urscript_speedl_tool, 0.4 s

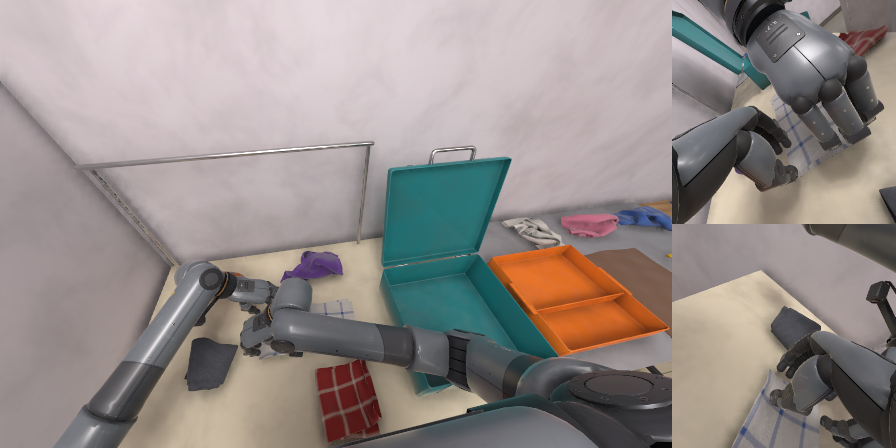R -182 637 185, 3 100 0, -99 3 -16, 28, tips 17 24 123, 26 69 124, 6 69 125, -15 69 121. L -208 638 284, 5 100 2, -98 5 -19, 27, tips 17 -25 124, 25 -69 125, 6 -69 125, -15 -69 121. Base. Head -10 45. Camera 682, 0 71 71, 100 0 0

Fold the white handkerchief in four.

speedl(in_tool([0.003, 0.024, 0.010, -0.05, -0.01, -0.04]), a=5) # right
rq_move(181) # right
set_thumb([0.000, 0.000, 0.000]) # right
set_index([0.000, 0.000, 0.000]) # right
set_middle([0.000, 0.000, 0.000]) # right
set_ring([0.000, 0.000, 0.000]) # right
speedl(in_tool([0.004, 0.003, 0.007, 0.05, 0.00, 0.03]), a=5) # left
rq_move(183) # left
set_thumb([0.000, 0.000, 0.000]) # left
set_index([0.000, 0.000, 0.000]) # left
set_middle([0.000, 0.000, 0.000]) # left
set_ring([0.000, 0.000, 0.000]) # left
set_base([0.000, 0.000, 0.000])
set_head([0.00, 0.00])
